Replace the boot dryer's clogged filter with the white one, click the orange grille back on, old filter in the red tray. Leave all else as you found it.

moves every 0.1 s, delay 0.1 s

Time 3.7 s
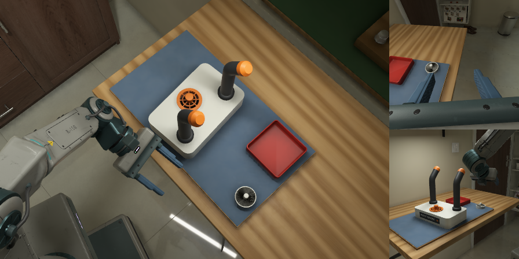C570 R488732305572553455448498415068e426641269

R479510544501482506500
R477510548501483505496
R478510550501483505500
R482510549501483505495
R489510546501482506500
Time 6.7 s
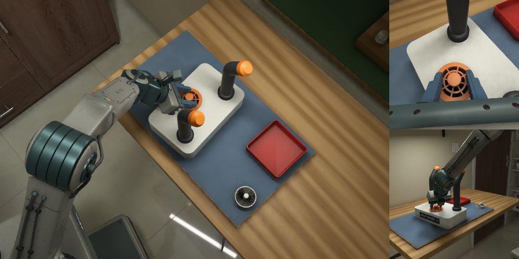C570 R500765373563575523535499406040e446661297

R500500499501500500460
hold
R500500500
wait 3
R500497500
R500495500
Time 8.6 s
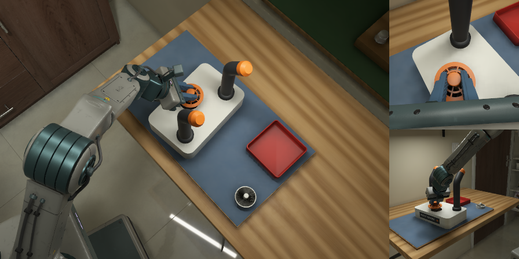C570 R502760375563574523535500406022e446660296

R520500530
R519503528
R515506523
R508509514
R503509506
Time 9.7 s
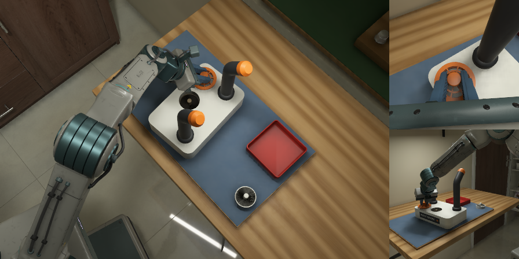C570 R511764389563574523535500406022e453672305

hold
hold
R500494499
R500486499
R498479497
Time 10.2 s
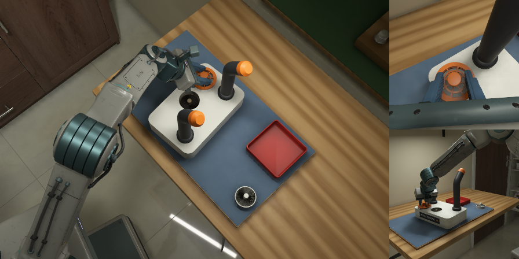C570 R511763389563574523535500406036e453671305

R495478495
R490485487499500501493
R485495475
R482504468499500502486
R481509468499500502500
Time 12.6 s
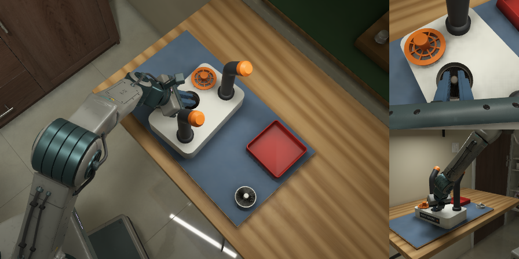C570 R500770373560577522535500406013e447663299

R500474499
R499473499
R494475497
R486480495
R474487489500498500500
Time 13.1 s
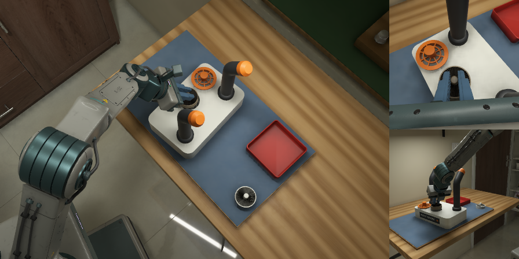C570 R499758372560577523535500406013e445658293

R463492484499497500500
R458494474499496500500
R461495466500496500500
R473494456500497500500
R485493449500498500500
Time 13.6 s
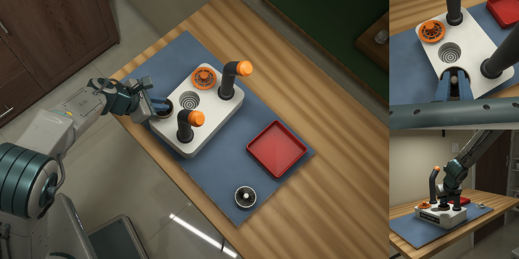C570 R481754360559576526540500408013e435649283

R499493446499498500500
R508493445
R518494448
R526495452500499500500
R537499462
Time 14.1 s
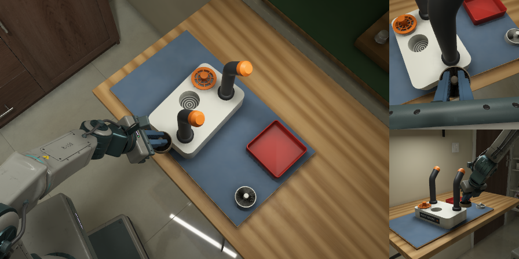C570 R483750333558576527543500410013e426640264

R546502472500499500500
R552506485500498500500
R554508493500497500500
R555509500500496500500
R555510505500496500500
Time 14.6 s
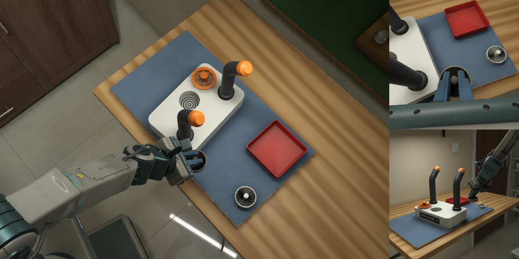C570 R505752323557577529546500411013e432641262

R554510509500496500500
R553511513500496500500
R553511515500496499500
R553511517501496499500
R553511518501496500500
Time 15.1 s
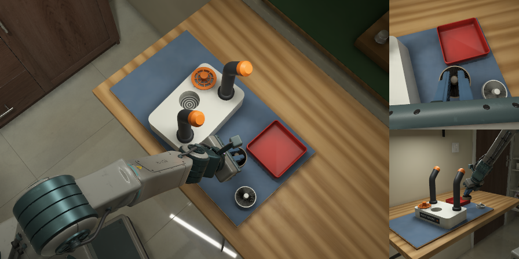C570 R535759327555577533553499415013e451649271

R551511520501496500500
R547511521500496499500
R544510518500497499500
R534507515
R523505512501498500500
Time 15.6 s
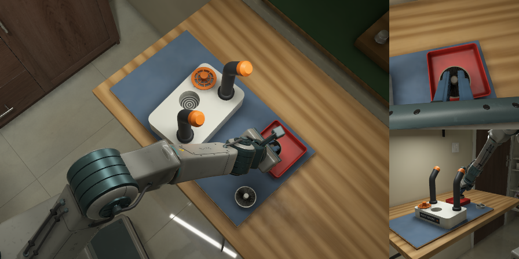C570 R560765336552577537558499419013e464664286

R511502507
hold
hold
hold
R500506500
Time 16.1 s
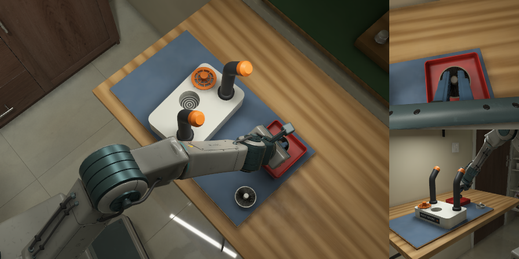C570 R564766338552577538559500419013e467669289

R500513500
R500519500
R500520500
R500517500
R500512500
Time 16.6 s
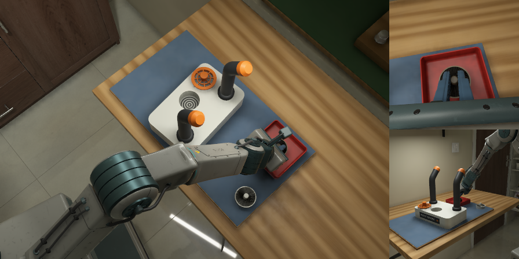C570 R564773338552577538559500419013e471671287

R500505500
hold
hold
R500500500500500500515
hold
hold
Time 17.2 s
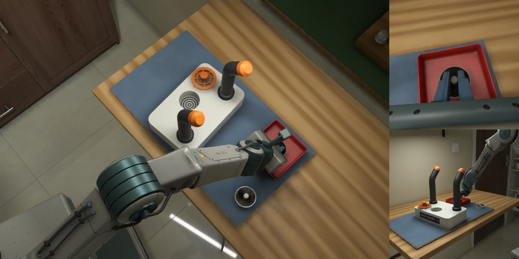C570 R564776338552577538559500419018e474672286

hold
R500499499
R499493499
R498485498
R495481495
R491482489500501500504
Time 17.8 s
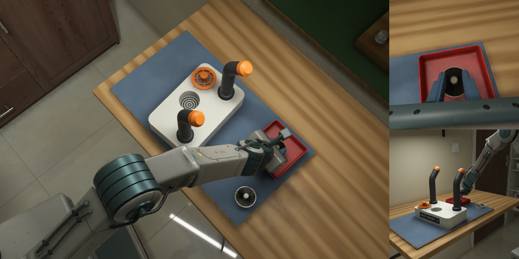C570 R564773338552577538559500419028e472671286

R485487478500504500500
R478492469500507500504
R473498462500508500500e503477448
R471500459499508500504e505481441
R471499459500507500500e501484446
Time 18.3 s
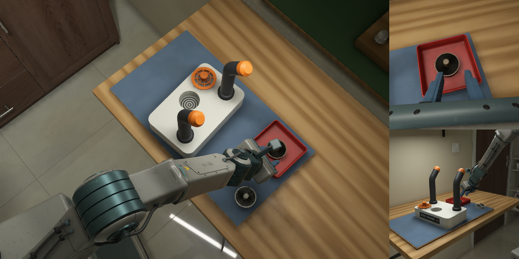C570 R555767326555577534552500415036e468661273

R470500460500507500503
R472500463500507500500
R476501467500506500500
R482501475500504501500
R488501483500503501500
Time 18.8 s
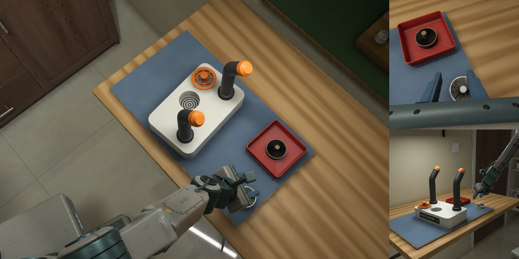C570 R540767306559576526541500409043e466653252

R494500491
hold
hold
hold
R503506501500500500494
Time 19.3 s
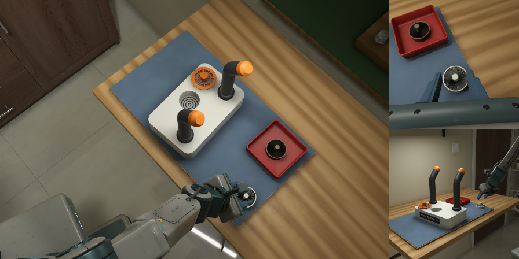C570 R537767302559577525539500408043e464652249

R505512501500500500487
R506517502
R506518502
R505516502
R503514501
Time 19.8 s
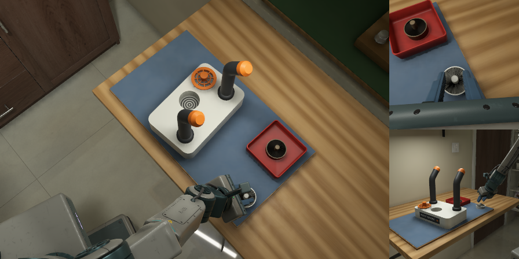C570 R539773302559577525539500408030e471657248

hold
R500502500
R500500500
R500500500500501500471
hold
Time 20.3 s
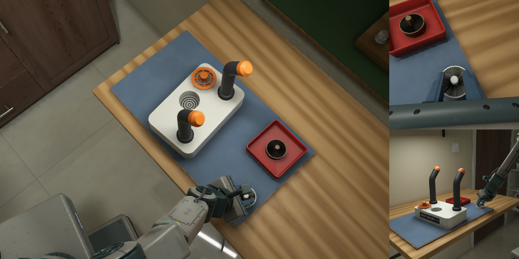C570 R540777303559577525539500408030e474659248

R500500500500500500500
hold
hold
hold
R499491500
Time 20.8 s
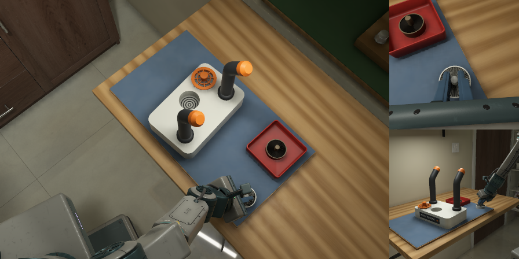C570 R540777303559577525538500408012e474659248

R497483501
R487476504
R476476508
R464478512
R456483516
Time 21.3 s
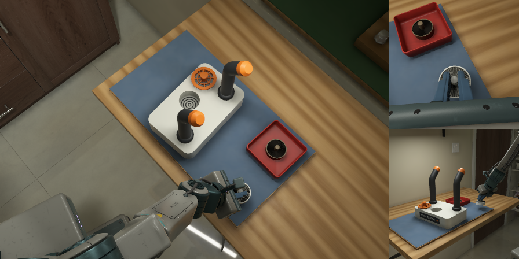C570 R533767305559577525538500408012e465653250

R453486520
R453487522
R454487523
R454487524499501500500
R455487525
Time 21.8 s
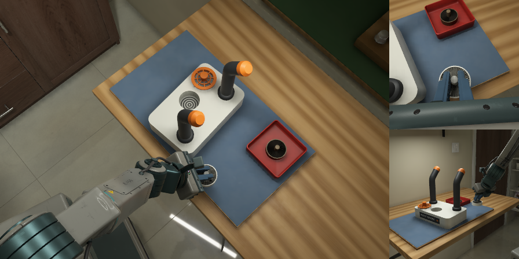C570 R510760316559577525538500408012e448644256

R455487526500501500500
R456487527
R457488529500501500500
R460489533
R465491538500501500500
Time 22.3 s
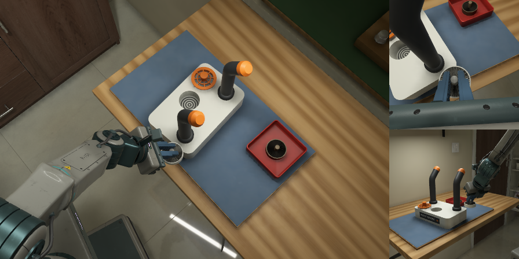C570 R487753330560576523536500407012e436641261

R476495543
R488500547500501501500
R504506548e533521532
R516510546
R525513541
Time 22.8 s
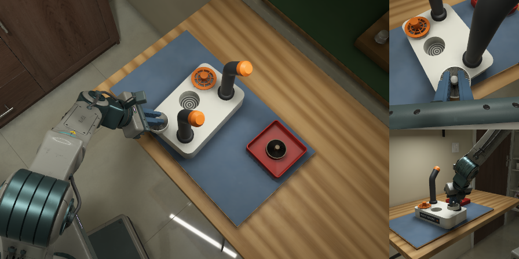C570 R480753353560577522535499406012e443647273

R526512534501500499500
R522509524
R517506515
R509503508
hold
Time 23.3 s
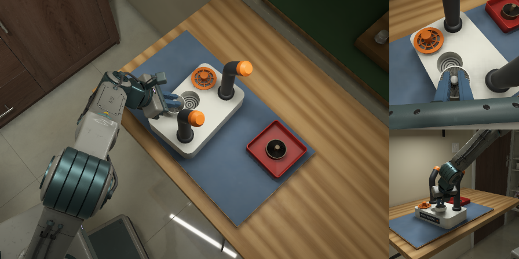C570 R491758366560577522535499406012e455657284

hold
hold
hold
hold
R507500504
R514500508
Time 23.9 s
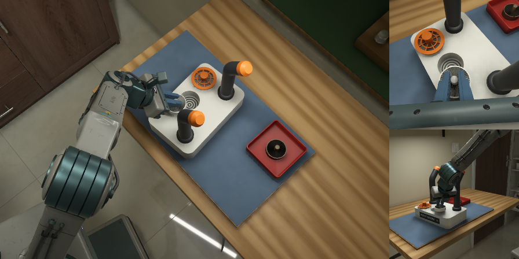C570 R491758367561576522535500406012e455658285

R520501511
R520502512
R515504509
R509506506
R504507503500500500500
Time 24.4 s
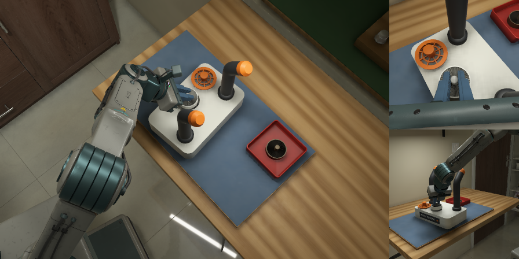C570 R500759372560577522535500406012e459662288

R502509501
R501511500
R500511500
R500513500e506508504
R500516500
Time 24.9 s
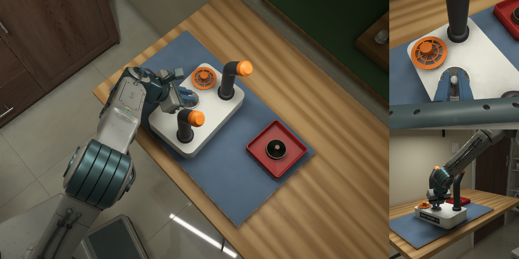C570 R500764373560577522535500406012e461665290

R500516499
R500512500
R499507500
hold
hold
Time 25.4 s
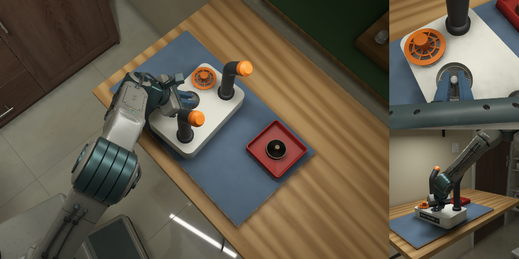C570 R500770372561576522534500406012e463668292

R500501500500500501510
hold
hold
hold
R500496500
R500489500
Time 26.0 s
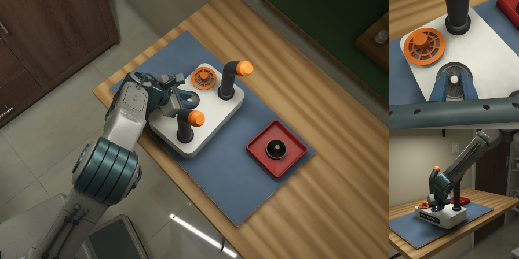C570 R500771372560577522534500406022e463668292

R500481501500500500503
R502476503
R506475510500500499509
R512479520500500498500
R515484528501500498507
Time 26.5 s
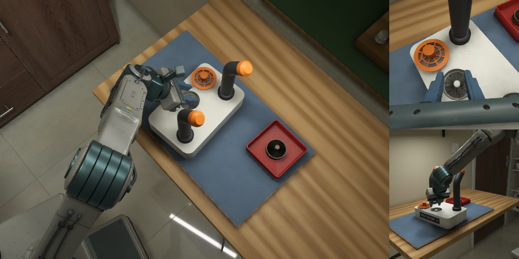C570 R501761374560577522535500406035e461665290

R517489531
R515491527501500498500
R511494520
R507496512
R503497505
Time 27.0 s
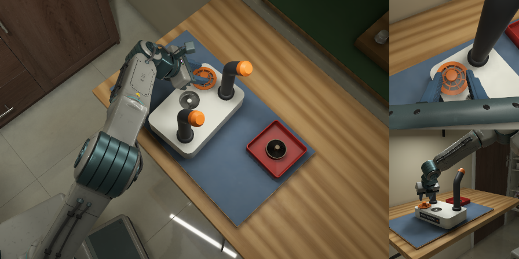C570 R509756388562575523534500406042e463671296

R501499501500500500503
R500500500
hold
hold
hold
R501505500500500500496
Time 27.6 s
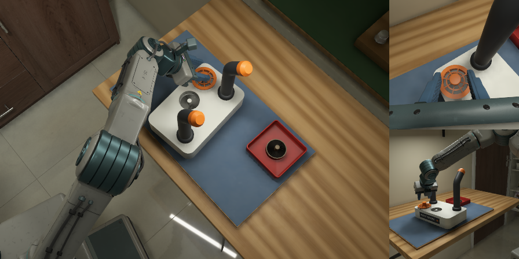C570 R510755389563575523534500406045e463672297

R502510500500500500494e506506502
R503515501
R504516501
R503515501
R502512500
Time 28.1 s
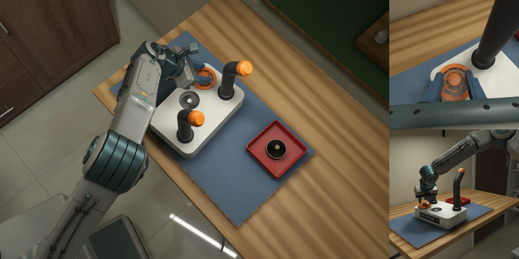C570 R511761389563575523534500406039e465675299

R501506500
R500502500
R500500500
R500500500500500500462
hold
R500500500
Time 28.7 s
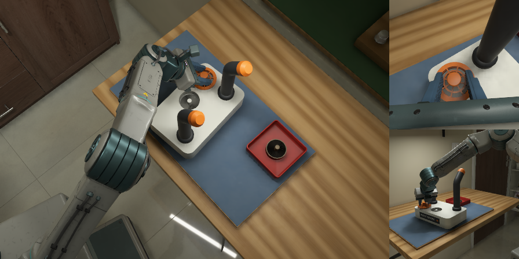C570 R511764389563575523534500406039e466676300

hold
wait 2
R499494497
R496488492
R489487482
R482493472
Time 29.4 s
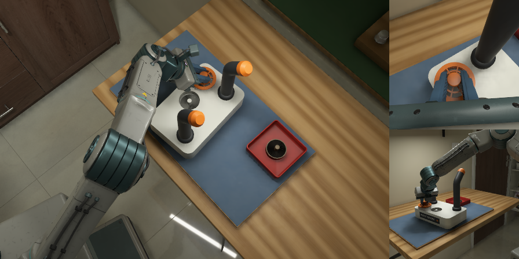C570 R511761388563575523534500406022e465674298

R480498468
R482500470500500500500
R487502478
R491504486500500500500
R495508492
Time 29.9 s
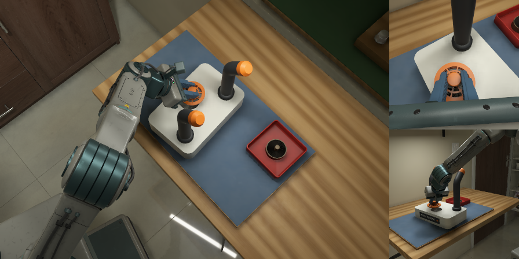C570 R502760374563574523535500406022e460664290

R497510496e504504501
R499510499
R500509500
R500505500
hold
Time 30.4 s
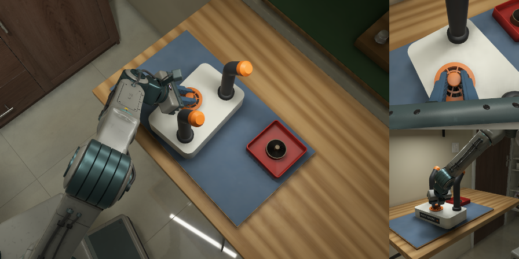C570 R501764372563574523534500406022e461665290

hold
R500504500
R500507500
R500510500
R500512499
R500514499
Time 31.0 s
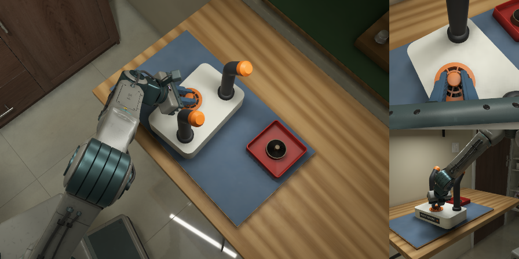C570 R500765372564573523535500406022e461665291

R500514500
hold
hold
R500509499
R500503499
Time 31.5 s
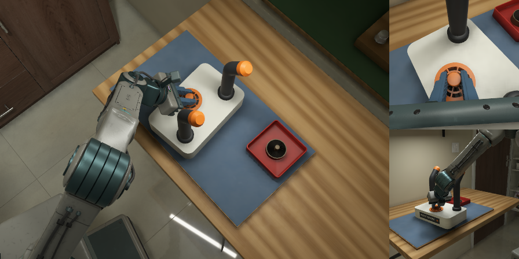C570 R500765372564573524535500406022e461665292

R500500499
R500498499
R500497499
hold
hold
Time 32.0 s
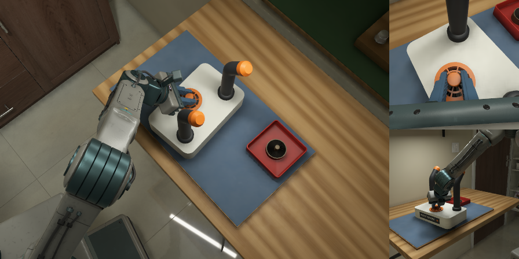C570 R500765372562575523535500406022e461665291

R500498500
R500500500500500499515
hold
R500500500500500500500
hold
R499499499500500500506
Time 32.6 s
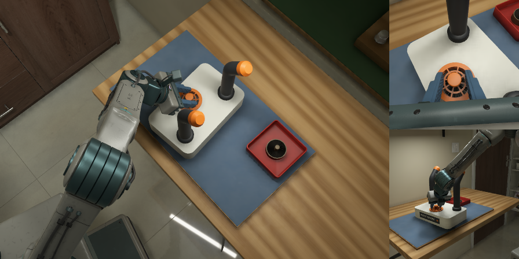C570 R501765373563574523535500406037e461665291

R497494498
R494485498500500500508
R489475496
R483468494500500500504
R477463491
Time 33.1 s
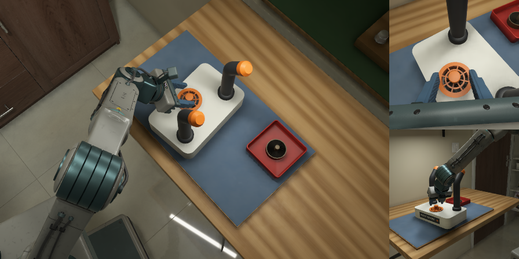C570 R497758371563574523535500406055e458661288

R472463489499500500518
R472465489
R475470490500500500509e482483482
R482478492
R487485494
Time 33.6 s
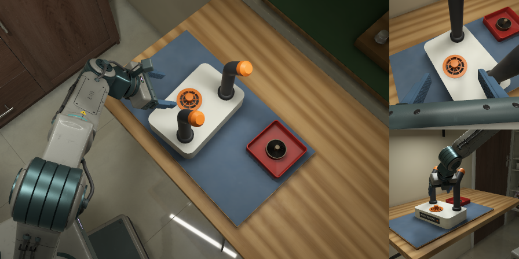C570 R484740366563574524535500406082e447650279

R493492498
hold
hold
hold
hold
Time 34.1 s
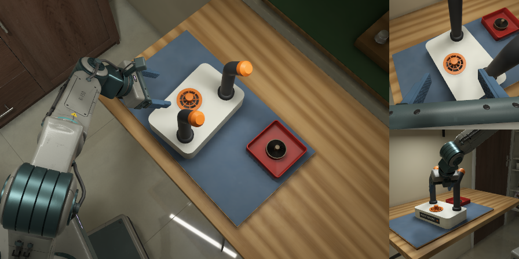C570 R482737365563574523535500406082e444648276

hold
hold
hold
hold
hold
